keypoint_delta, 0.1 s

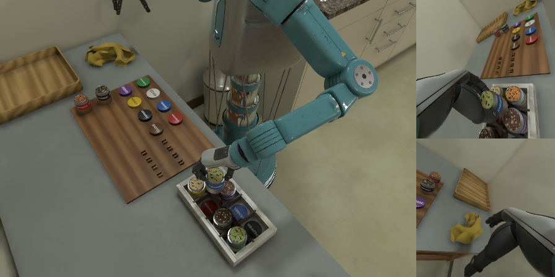R -297 631 1139, 0 100 0, -99 0 -12, 96, tips 15 -12 123, 21 106 124, 4 106 125. L 21 702 423, -1 100 0, 99 1 -16, 44, tips 15 -17 124, 21 -75 125, 4 -76 125. Base. Camera 841, 0 79 62, 100 0 0

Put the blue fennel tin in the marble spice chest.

R500500500500500500500500500 L544502470488499502517501498t502480496i499512498m501507499 B500500500
